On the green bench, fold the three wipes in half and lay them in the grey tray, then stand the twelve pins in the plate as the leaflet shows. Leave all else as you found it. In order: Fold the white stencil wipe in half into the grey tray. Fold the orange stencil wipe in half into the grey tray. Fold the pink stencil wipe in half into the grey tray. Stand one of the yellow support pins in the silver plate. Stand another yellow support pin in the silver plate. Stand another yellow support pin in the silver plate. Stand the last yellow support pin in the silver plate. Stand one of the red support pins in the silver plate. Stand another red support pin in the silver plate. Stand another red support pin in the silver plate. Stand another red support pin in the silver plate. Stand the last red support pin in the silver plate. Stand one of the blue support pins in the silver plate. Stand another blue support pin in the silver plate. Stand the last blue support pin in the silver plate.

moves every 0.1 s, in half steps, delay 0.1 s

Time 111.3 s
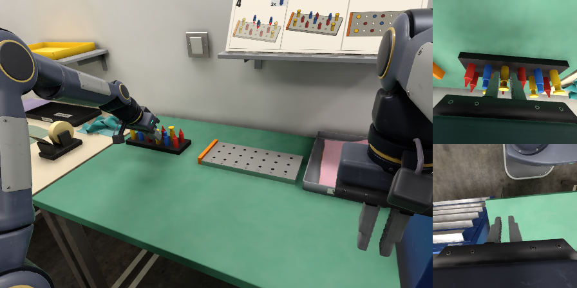C530 R542572306500600500410500544013e517511231 L441603447525582552410500544020e414517348

L507516508
L503510507
L501506504
hold
hold
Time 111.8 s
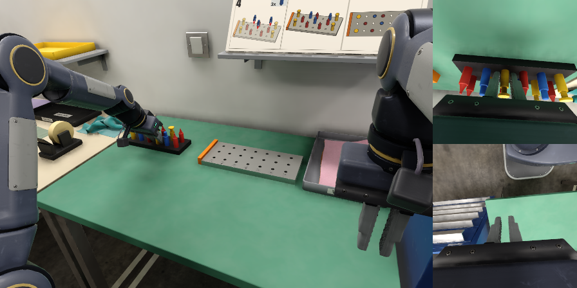C530 R542572306500600500410500544013e517511231 L443606449525582552410500544020e416519352

hold
L498498498500500500480
hold
hold
L500498500
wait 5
L500496498
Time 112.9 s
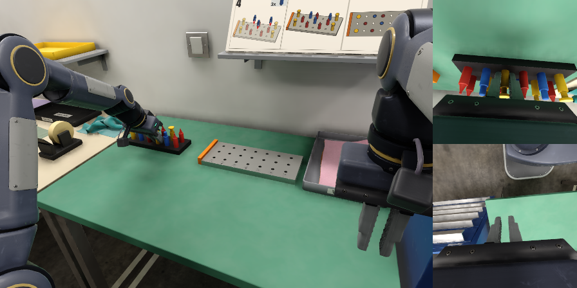C530 R542572306500600500410500544013e517511231 L443606450525582552410500544014e416519352

L500494498
L498492498
L498490498
L500488498
L500484498
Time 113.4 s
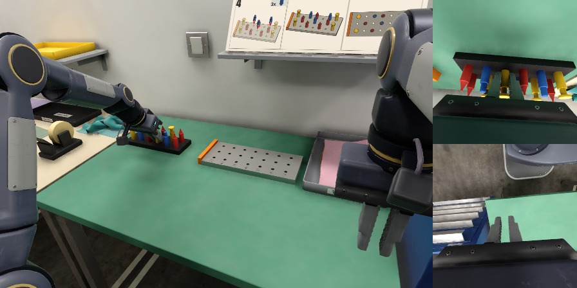C530 R542572306500600500410500544013e517511231 L443604449525582552410500544014e416519351

L498484498
L498486500
L500488500
hold
hold
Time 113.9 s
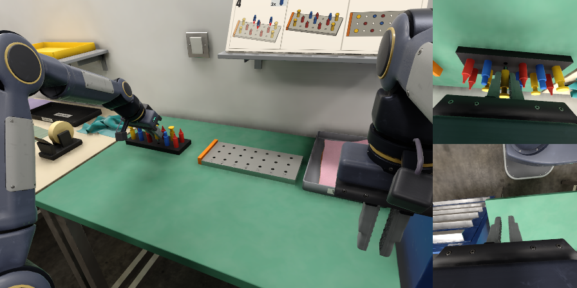C530 R542572306500600500410500544013e517511231 L443601450525582552410500544014e415518350

hold
L500486498
L503470497
L503456497
L503452497
L507456497
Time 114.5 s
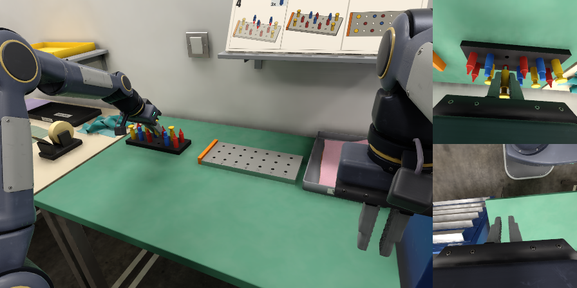C530 R542572306500600500410500544013e517511231 L443596449525582552410500544014e415517348

L511466498
L517480496
L524494493
L537498490
L550500488
